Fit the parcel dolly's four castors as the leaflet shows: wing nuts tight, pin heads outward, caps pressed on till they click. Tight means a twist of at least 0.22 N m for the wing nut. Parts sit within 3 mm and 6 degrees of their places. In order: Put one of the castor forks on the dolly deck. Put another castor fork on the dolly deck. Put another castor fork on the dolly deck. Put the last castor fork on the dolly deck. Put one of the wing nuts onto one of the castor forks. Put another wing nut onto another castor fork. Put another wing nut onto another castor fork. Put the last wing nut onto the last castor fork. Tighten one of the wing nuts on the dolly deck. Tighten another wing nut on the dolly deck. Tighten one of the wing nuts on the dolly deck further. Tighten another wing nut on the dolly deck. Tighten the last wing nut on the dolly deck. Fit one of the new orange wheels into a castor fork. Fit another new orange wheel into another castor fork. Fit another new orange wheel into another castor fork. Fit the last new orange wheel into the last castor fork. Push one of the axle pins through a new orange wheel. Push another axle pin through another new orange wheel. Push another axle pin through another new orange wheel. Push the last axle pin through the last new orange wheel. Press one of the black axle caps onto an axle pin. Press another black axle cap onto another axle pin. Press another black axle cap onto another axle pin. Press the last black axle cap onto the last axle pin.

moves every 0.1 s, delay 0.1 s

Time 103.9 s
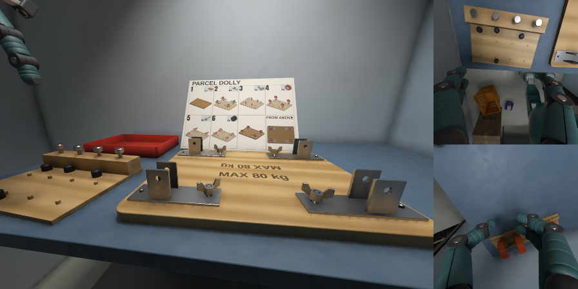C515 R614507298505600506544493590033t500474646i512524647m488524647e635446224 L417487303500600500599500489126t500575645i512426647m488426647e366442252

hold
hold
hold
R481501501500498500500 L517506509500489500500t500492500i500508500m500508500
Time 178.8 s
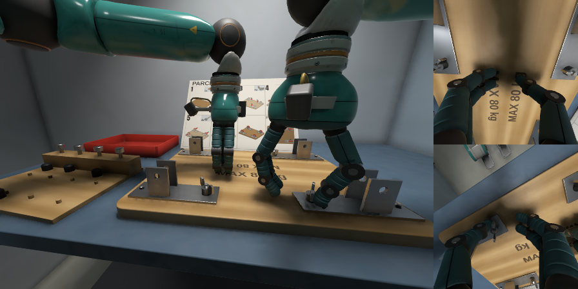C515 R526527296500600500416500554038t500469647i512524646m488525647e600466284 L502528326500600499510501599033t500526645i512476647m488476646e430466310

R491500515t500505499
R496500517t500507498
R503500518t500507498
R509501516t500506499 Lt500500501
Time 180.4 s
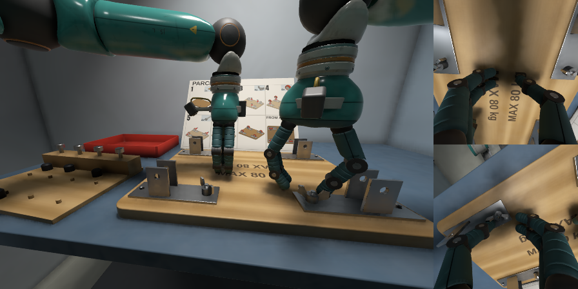C515 R532527300500600500416500554034t500473646i512524646m488525647e605466281 L502528326500600499510501599033t500526646i512475647m488475647e430466310

Rt500498500 Li500500499
Li500499500m500494502
Rt500499500 Li500500501m500494502
hold
R501500500500498500500t500503500i500497500m500496500
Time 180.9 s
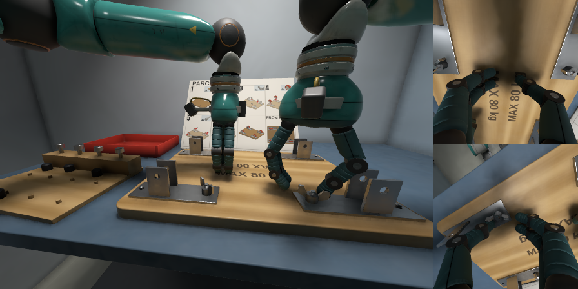C515 R532527300500600500416500554034t500473646i512524646m488525647e605466281 L502528326500600499510501599033t500525645i512475646m488475646e430466310

R502501498500485500500t500505500i500496500m500495500e502496498
R503501495500473500500t500505500m500495500
R503501495500471500500t500505500i500496500m500495500
R503502497500476500500t500505500i500496501
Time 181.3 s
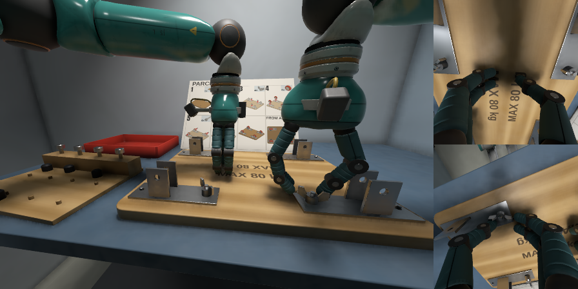C515 R533527299500600500406500535026t500477646i512521646m488521647e605465280 L502528326500600499510501599033t500526645i512475646m488475646e430466310

R502501499500484500500t500508498i500495499m500494498
R501500499500491500500t500502500i500498500m500499500
R501500500500496500500
R501501501500501500500
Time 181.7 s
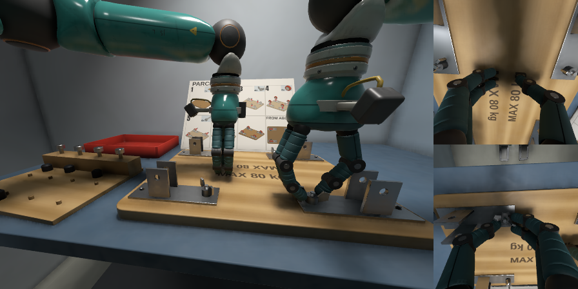C515 R534527297500600500400500509015t500484645i512517646m488516646e606466280 L502528326500600499510501599033t500526645i512476646m488475646e430466310

R501501501499510500500
R501501501499519500500
R501500500500523500500
R501500500500524500500
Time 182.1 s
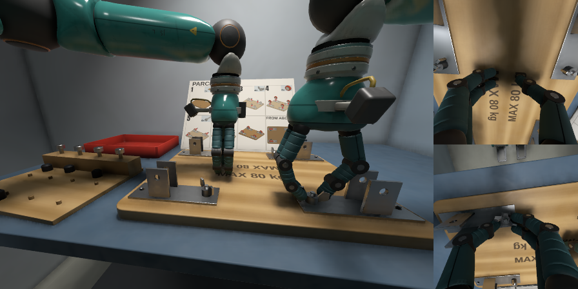C515 R534527297500600500403500523017t500482645i512517646m488517647e607466280 L502528326500600499510501599033t500526645i512476646m488475646e430466310

R502500500500524500500
R502500500500524500500
R501500500500524500500i500499500e500497500
R501501500500524500500
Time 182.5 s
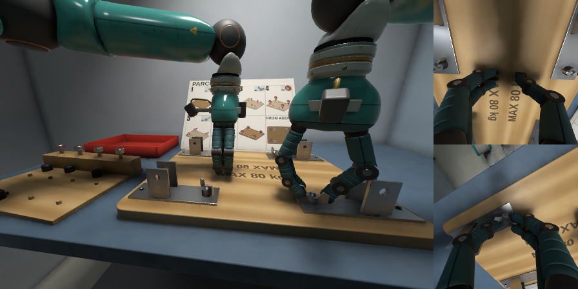C515 R535527297500600500417500556018t500482646i512518647m488517647e607466279 L502528326500600499510501599033t500526645i512476646m488475646e430466310

R501501500500524500500
R501500500500524500500
R501500500500524500500
R501501499500525501500
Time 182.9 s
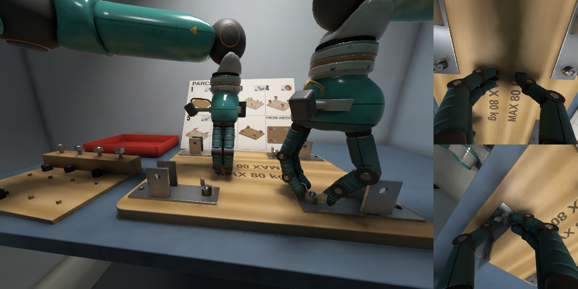C515 R535527297500600500443500582018t500482646i512517647m488517647e607466279 L502528326500600499510501599033t500526645i512476646m488475646e430466310

R501501499500524501500
R501500500499524500500
R501500500499524500500t500499500e500497500
R501500499500524500500
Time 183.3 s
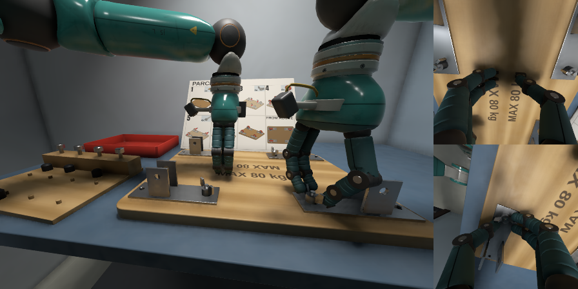C515 R535527296500600500476500597018t500482646i512517647m488517647e608466279 L502528326500600499510501599033t500526645i512476646m488475646e430466310

R501500499500525500500
R500501499500525500500i500498500
R500500499500525500500
R500500499500523500500 Li500499501
